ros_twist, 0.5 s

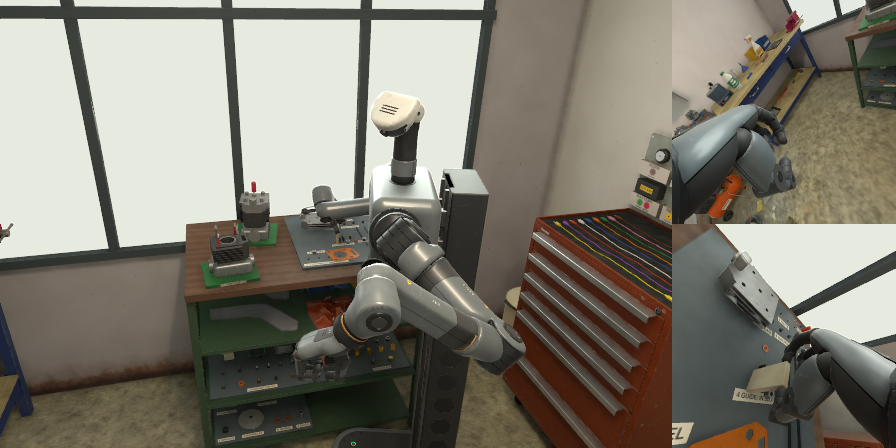R 235 -573 74, -35 -3 -94, -10 -99 7, 23, tips 17 19 107, 26 73 109, 6 44 75, -13 40 66. L 220 510 284, 0 0 -100, -98 19 0, 10, tips 18 -28 107, 26 -65 109, 6 -44 75, -13 -40 67. Camera 156 1247 957, 5 -90 -43, -100 -6 2

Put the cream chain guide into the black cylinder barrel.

right_twist: {linear: {x: 0.000, y: 0.000, z: 0.002}, angular: {x: 0.00, y: 0.00, z: 0.00}}
right_gripper: {position: 0.005}
right_thumb: {thumb_x: 0.002, thumb_y: 0.008, thumb_z: -0.002}
right_index: {index_x: 0.000, index_y: -0.010, index_z: -0.003}
right_middle: {middle_x: 0.000, middle_y: 0.000, middle_z: -0.006}
right_ring: {ring_x: 0.000, ring_y: 0.000, ring_z: -0.006}
left_twist: {linear: {x: 0.000, y: 0.000, z: 0.000}, angular: {x: 0.00, y: 0.00, z: 0.00}}
left_gripper: {position: 0.010}
left_thumb: {thumb_x: 0.000, thumb_y: 0.000, thumb_z: 0.000}
left_index: {index_x: 0.000, index_y: 0.000, index_z: 0.000}
left_middle: {middle_x: 0.000, middle_y: 0.000, middle_z: 0.000}
left_ring: {ring_x: 0.000, ring_y: 0.000, ring_z: 0.000}
